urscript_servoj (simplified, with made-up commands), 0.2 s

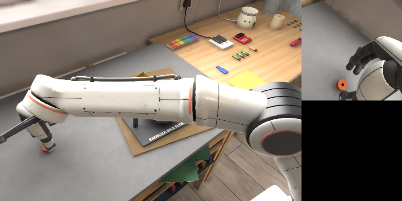R joints -49 34 69 -44 57 35, 616 526 56, 0 1 -100, 98 21 0, 55, tips 21 28 177, 34 104 178, 9 105 177, -14 57 94, -30 56 84. Torso joints 291. Base. Camera 125 488 641, 59 -40 -70, -50 -86 7
servoj([-0.8546, 0.5938, 1.2084, -0.7719, 0.9953, 0.6176])
rq_move(152)
set_thumb([0.021, 0.028, 0.177])
set_index([0.034, 0.104, 0.178])
set_middle([0.009, 0.105, 0.177])
set_ring([-0.014, 0.057, 0.094])
set_little([-0.030, 0.056, 0.084])
set_torso([0.291])
set_base([0.000, 0.000, 0.0000])

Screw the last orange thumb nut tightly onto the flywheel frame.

servoj([-0.8555, 0.5937, 1.2245, -0.7747, 0.9791, 0.6340])
rq_move(167)
set_thumb([0.021, 0.033, 0.177])
set_index([0.034, 0.100, 0.178])
set_middle([0.009, 0.101, 0.178])
set_base([0.000, 0.000, 0.0002])
